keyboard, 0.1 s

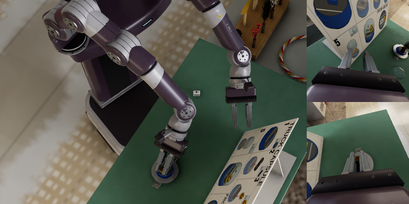R -104 1555 583, -37 69 -63, -86 1 52, 16. L 163 1500 710, 2 60 -80, -100 0 -3, 34. Camera 1614, -7 88 47, 100 8 0

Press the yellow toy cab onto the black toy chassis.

R> f2 x16
